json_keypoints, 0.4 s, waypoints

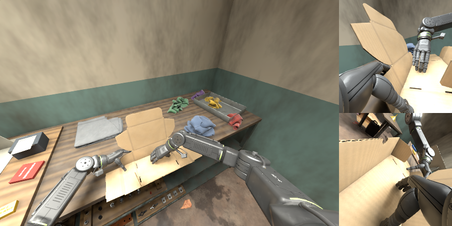R 509 -55 812, 25 6 -97, -18 98 1, 81, tips 12 -9 102, 18 90 104, 3 89 106, -11 90 102, -24 88 86. L 529 121 829, -8 -62 -78, -74 56 -37, 81, tips 17 9 104, 18 -88 104, 3 -90 105, -10 -90 102, -24 -88 86. Base. Head -13 36. Camera 133 -19 1413, 79 -18 -59, -22 -97 0
{"right": {"points": [479.1, -61.7, 928.4, 518.0, -104.4, 811.8, 500.3, -5.3, 813.1], "thumb": [12.0, -8.5, 102.5], "index": [17.8, 89.5, 103.9], "middle": [3.4, 89.2, 105.6], "ring": [-10.5, 90.0, 102.2], "little": [-23.7, 87.9, 85.7]}, "left": {"points": [538.6, 195.2, 923.0, 492.2, 148.9, 810.6, 566.6, 92.6, 848.1], "thumb": [17.1, 8.9, 103.9], "index": [17.7, -88.0, 103.9], "middle": [3.1, -89.9, 105.4], "ring": [-10.3, -89.9, 102.5], "little": [-23.5, -88.1, 85.6]}, "base": [0.0, 0.0, 0.000], "head": [-0.225, 0.629]}

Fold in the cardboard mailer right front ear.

{"right": {"points": [480.5, -63.8, 919.5, 518.2, -105.6, 802.1, 499.9, -6.7, 804.2], "thumb": [15.5, -5.7, 103.3], "index": [17.7, 86.5, 105.0], "middle": [4.9, 88.6, 105.9], "ring": [-10.6, 89.9, 102.2], "little": [-23.7, 87.8, 85.8]}, "left": {"points": [535.6, 193.7, 911.6, 490.9, 145.6, 799.3, 564.9, 90.0, 838.7], "thumb": [1.3, 15.2, 99.7], "index": [18.2, -80.7, 106.6], "middle": [3.1, -89.7, 104.6], "ring": [-10.4, -89.9, 102.5], "little": [-23.6, -87.9, 85.7]}}
